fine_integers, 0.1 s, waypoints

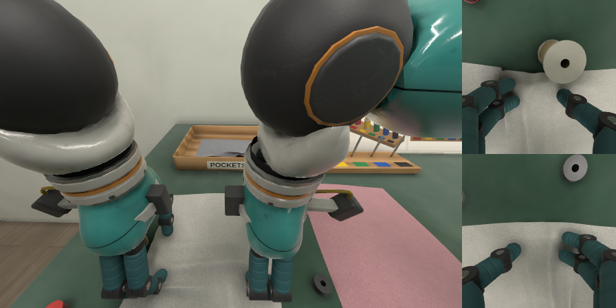R 315 -27 21, 10 2 -100, -99 -5 -10, 46, tips 0 -30 145, 12 35 147, -12 31 147. L 310 116 21, 10 0 -100, 99 4 9, 46, tips 0 30 146, 12 -35 147, -12 -31 147. Base. Head 3 32. Camera 196 5 259, 85 5 -53, 5 -100 0
31541,-2728,2113,-22125,21123,-885,4591,0,-3010,14539,1151,3498,14734,-1151,3085,14673,30958,11605,2109,21279,22110,970,4570,0,2982,14576,1152,-3534,14722,-1151,-3063,14709,0,0,0,541,5596

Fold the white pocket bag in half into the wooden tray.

32923,-2697,1920,-22045,21100,-961,4149,0,-3022,14535,1151,2692,14742,-1151,2951,14677,32355,11662,1877,21222,22063,1048,4104,0,2993,14573,1151,-2709,14698,-1152,-2927,14663,30,20,0,575,5594
